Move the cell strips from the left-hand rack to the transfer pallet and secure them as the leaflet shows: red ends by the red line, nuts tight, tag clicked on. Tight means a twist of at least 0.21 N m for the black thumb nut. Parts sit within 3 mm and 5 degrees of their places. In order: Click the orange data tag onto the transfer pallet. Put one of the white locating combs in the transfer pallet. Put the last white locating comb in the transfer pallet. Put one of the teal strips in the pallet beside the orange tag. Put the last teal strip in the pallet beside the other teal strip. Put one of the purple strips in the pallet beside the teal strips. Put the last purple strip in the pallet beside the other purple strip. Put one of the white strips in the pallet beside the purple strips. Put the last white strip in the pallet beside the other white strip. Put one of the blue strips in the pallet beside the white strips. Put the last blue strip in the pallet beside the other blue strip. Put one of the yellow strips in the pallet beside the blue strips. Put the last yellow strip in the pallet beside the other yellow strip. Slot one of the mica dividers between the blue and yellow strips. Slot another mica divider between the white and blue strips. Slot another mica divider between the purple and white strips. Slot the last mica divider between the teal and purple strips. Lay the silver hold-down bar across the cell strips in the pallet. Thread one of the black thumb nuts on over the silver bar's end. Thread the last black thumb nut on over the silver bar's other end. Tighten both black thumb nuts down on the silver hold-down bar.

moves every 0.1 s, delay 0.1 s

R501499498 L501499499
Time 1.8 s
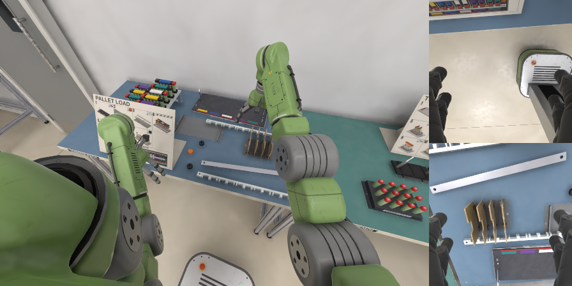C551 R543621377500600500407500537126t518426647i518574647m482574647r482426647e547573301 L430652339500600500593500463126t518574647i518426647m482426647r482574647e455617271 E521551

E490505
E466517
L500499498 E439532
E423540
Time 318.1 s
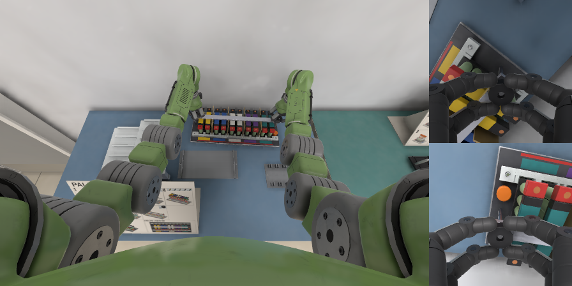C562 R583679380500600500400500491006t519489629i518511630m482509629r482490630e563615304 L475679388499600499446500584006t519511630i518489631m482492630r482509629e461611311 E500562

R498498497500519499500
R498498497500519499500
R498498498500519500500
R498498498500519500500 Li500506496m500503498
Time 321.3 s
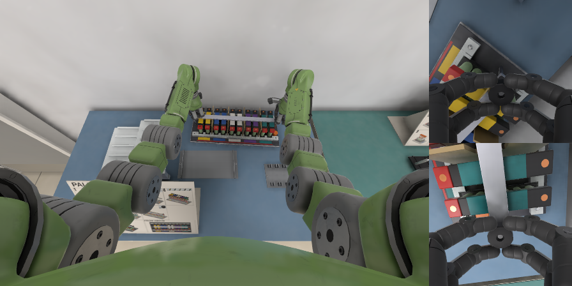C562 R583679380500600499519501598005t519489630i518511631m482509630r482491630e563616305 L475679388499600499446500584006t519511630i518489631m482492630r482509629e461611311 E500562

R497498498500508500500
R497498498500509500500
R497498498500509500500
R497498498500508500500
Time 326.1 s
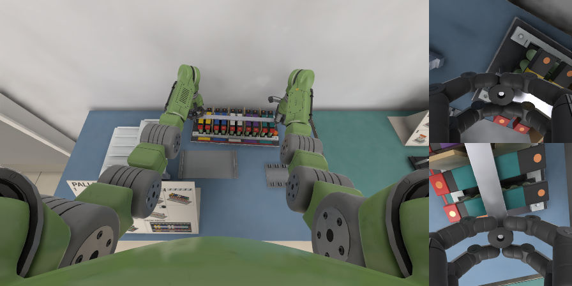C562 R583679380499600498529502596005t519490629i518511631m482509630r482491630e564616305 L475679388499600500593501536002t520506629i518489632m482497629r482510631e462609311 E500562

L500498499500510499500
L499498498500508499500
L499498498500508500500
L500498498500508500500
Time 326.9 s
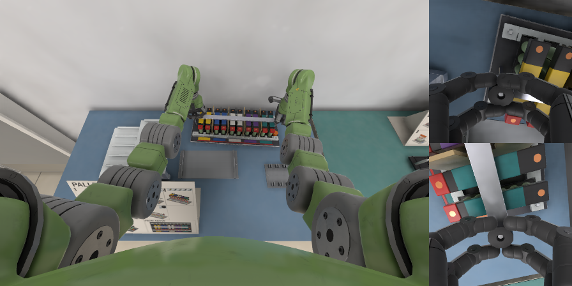C562 R583679380500600498529502596005t519490629i518511631m482509630r482491630e564616305 L475680388499600500599501511000t520503628i518489632m482500628r482512631e462608311 E500562

L499497498501508499500
L499497498501508500500
L499497498500508500500
L499497498500508500500
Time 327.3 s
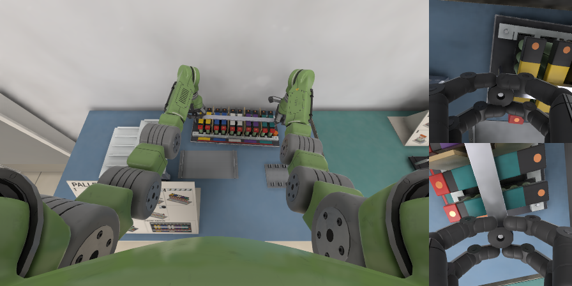C562 R583679380499600498529502596005t519490629i518511631m482509630r482491630e564616305 L476680388500600501600500502000t519503628i518488631m482500627r482512631e462608311 E500562

L499497498500508500500
L499497498500508500500
L499497498500508500500
R499498498 L499499498500499500500
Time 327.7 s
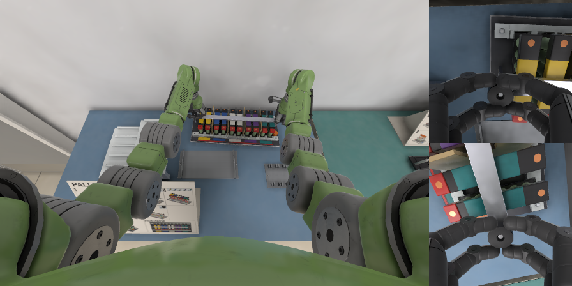C562 R583679380499600498529502596005t519490629i518511631m482509630r482491630e564616305 L476680388500600500600500492000t519503628i518488631m482499627r482512631e462608311 E500562

hold
Ri500495498m500497499r500501500
L498499498500501500500
hold
Rt500501499i500497498m500498499
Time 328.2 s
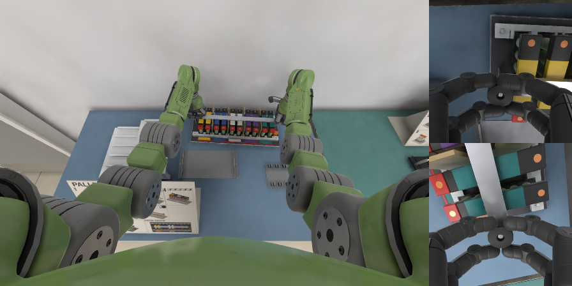C562 R583679380499600498529502596005t519490630i518511631m482509630r482491630e564616305 L476680388500600500600500494000t519503628i518488631m482499627r482512631e462608311 E500562

Ri500499500m500500499r500501500 Lt500509503i500499499m500489503r500500499
Rt500499500i500501500m500501500r500499500 Lt500513503i500495499m500485503r500504499
Rt500498500i500502500m500502500r500498500 L499498498t500516504i500493500m500482504r500507500
Rt500497500i500503500m500502500r500497500 L498498498t499513503i500493500m500482504r500506500
Rt500497500i500503500m500503500r500497500 Lm500488502
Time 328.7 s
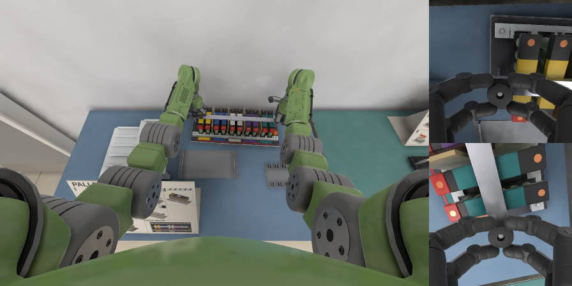C562 R583679380499600498529502596008t519488630i518513631m482510630r482490630e564616305 L476679388500600500600500494017t519517631i518483631m482486630r482517631e462608312 E500562

Rt500494500i500507499m500508500r500492500 Lt499501500i500498500m500497501
Ri500507499m500510500r500492500
Rt500496500i500504499m500507500 Li500501500m500502500
Rt499498501i500501500m500502500
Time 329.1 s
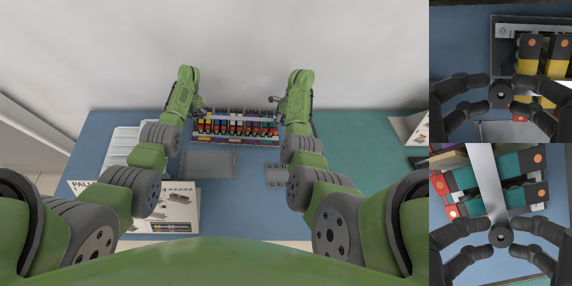C562 R583679380499600498529502596021t519482630i518519630m482519630r482483630e564616305 L476680388500600500600500494023t518519631i518480631m482480631r482519631e462608312 E500562

hold
hold
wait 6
R500485497 L498483497500498500500
R502469495500498499500t500498500i500502500m500503500r500497500 L494468496500495499500t500503500i500497500m500497500r500503500
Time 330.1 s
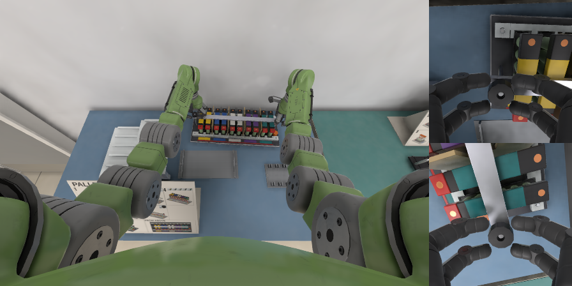C562 R583679380499600498529502596023t518481631i518519630m482519630r482481630e564616305 L476680388500600500600500494022t518519631i518481630m482481631r482519631e462608312 E500562

R508457488500494497500t500492500i500508500m500508500r500492500 L485461491499486499500t500508500i500491500m500492500r500509500
R515453479500489494500t500488501i500511500m500511500r500489500 L476463485497477498500t500511501i500488500m500489500r500512500
R522454471500484492500 L470469482496470497500r500509500
R526457465499481491500 L466476480495465497500
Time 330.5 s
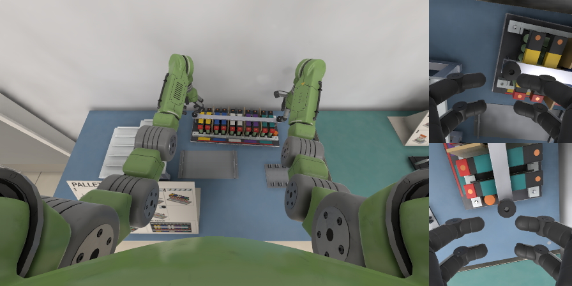C562 R587663375504600500520499598037t518473631i518526631m482526630r482474631e564616302 L470665384502600499599498514037t518527631i518474631m482474631r482526631e458607308 E500562

R529460463499480490500t500499500 L465480480494464497500
R529461463499480489500t500501499 L465481480494464497500t500500499
R530460463500480489500 L464481480495464497500
R530460463501480490500 L464480480496464497500t500500499
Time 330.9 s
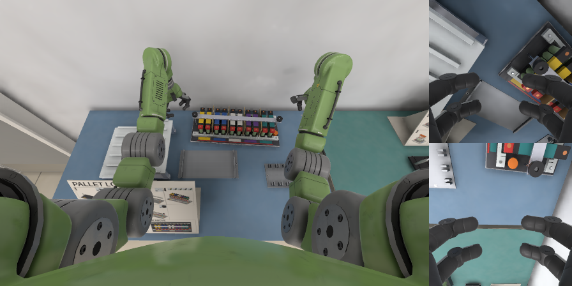C562 R600645361518598504490497600046t518469631i518531630m482531630r482469631e565615291 L456656377509599495579496562046t518531632i518469631m482469631r482531631e450608304 E500562

R531460462501480490500 L465480479496464496500e482491485
R531461462502480490500 L465481478497464496500e483486482
R531461462503480490500 L465481478498464496500e484487480
R531461462504480490500 L465481479498464496500e485489480
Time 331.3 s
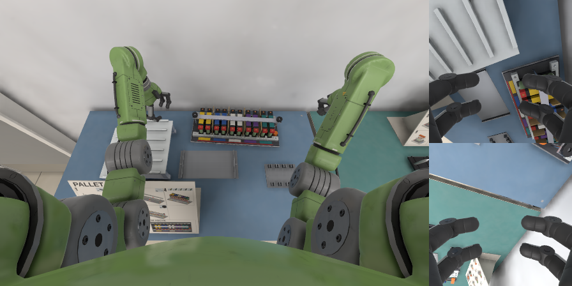C562 R613629345530594515461497592045t518469631i518531630m482531630r482469631e565613278 L441648369517599498535496594046t518531631i518469631m482469631r482531631e442606296 E500562

R529463464504482491500 L465480479499465495500e486489480
R526468468503484492500 L465481479500465495500e488493479
R520475476502487494500 L466481479500465495500
R514482483502491496500 L467481480501465495500
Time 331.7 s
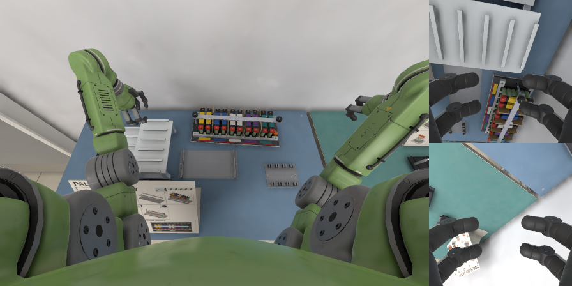C562 R626613331535588531436499577045t518469631i518531630m482531630r482469631e568611269 L426640360523597508481496598046t518531631i518469631m482469631r482531631e436603286 E500562

R507491491501496498500 L467482480502465496500
R502497496500499499500 L467482479502465496500
L467481479502465496500
L467481479503465497500
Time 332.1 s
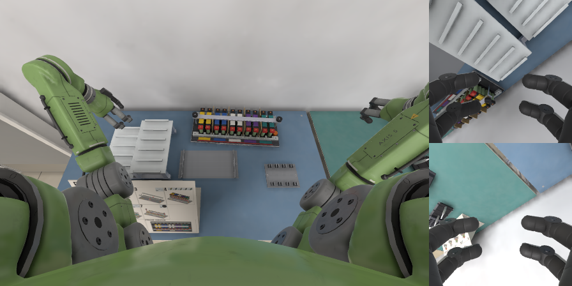C562 R630609327536587535430500571045t518469631i518531630m482531630r482469631e569610267 L411632352521595524433496574046t518531631i518469631m482469631r482531631e433606278 E500562

L467481479503465498500e498504485
L467481479504464498500e498503487
L468481479504464499500
L469481479504465500500e499503491
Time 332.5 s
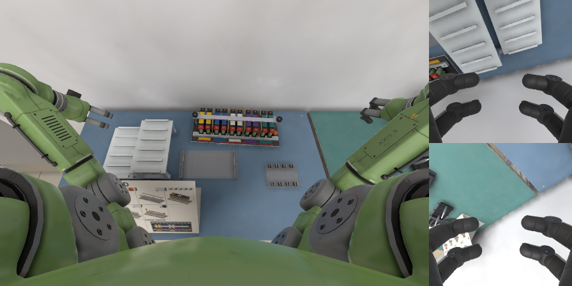C562 R630608326536587535430500571045t518469631i518531630m482531630r482469631e569609267 L396623344508592538404497529046t518531631i518469631m482469631r482531631e431608271 E500562

L469481480504465500500e499500492
Re497496498 L468482480505465500500e498502496
L469482481505465501500
L470482482504467501500
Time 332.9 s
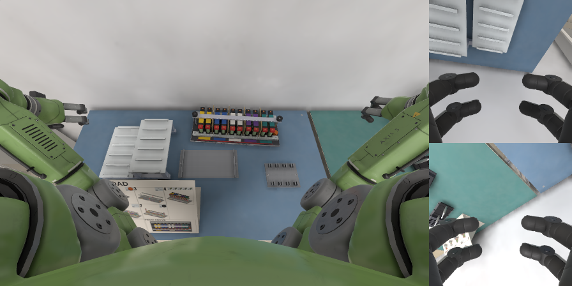C562 R630607327536587535430500571045t518469631i518531630m482531630r482469631e569608267 L382614336487589543403498475046t518531631i518469631m482469631r482531631e430609268 E500562

L476486485503473500500e496497501
L483489489503481500500e497496500
L491494493502490501500e500498500
hold
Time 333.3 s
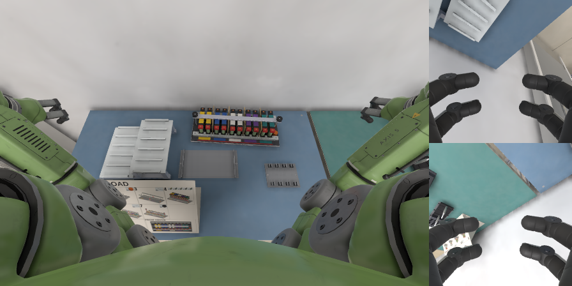C562 R630608327536587535430500571045t518469631i518531630m482531630r482469631e569608267 L371609330471587539419500441046t518531631i518469631m482469631r482531631e429609268 E500562

hold
hold
hold
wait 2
R501500499 L501500499
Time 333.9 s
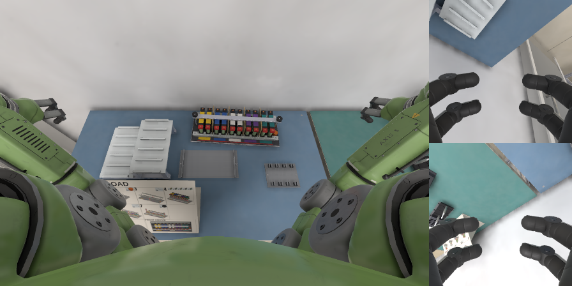C562 R630608327536587535430500571045t518469631i518531630m482531630r482469631e569608267 L370608329468587539423500437046t518531631i518469631m482469631r482531631e429609268 E500562

hold
hold
hold
hold
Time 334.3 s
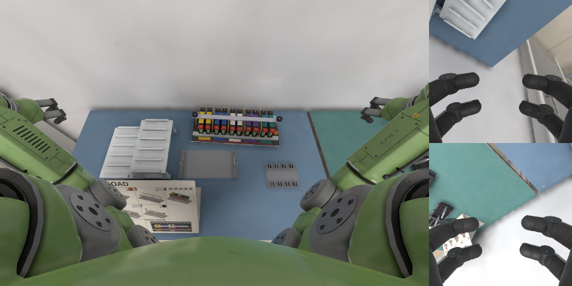C562 R630608327536587535430500571045t518469631i518531630m482531630r482469631e569608267 L370608329468587539423500437046t518531631i518469631m482469631r482531631e429609268 E500562

hold
hold
hold
hold
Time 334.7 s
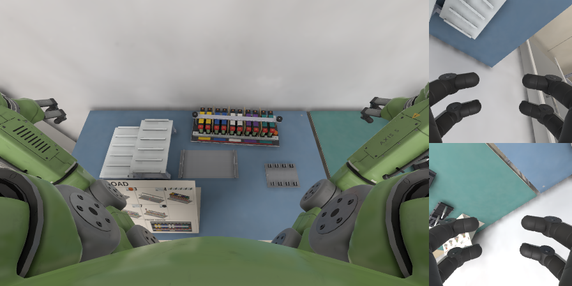C562 R630608327536587535430500571045t518469631i518531630m482531630r482469631e569608267 L370608329468587539423500437046t518531631i518469631m482469631r482531631e429609268 E500562

hold
hold
hold
hold
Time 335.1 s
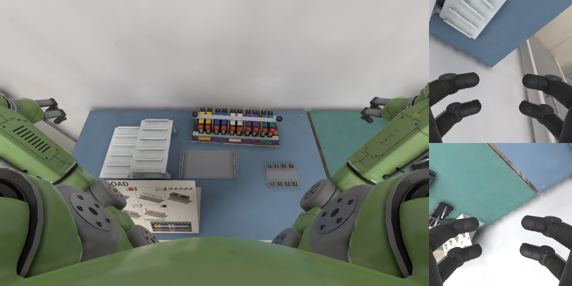C562 R630608327536587535430500571045t518469631i518531630m482531630r482469631e569608267 L370608329468587539423500437046t518531631i518469631m482469631r482531631e429609268 E500562

done
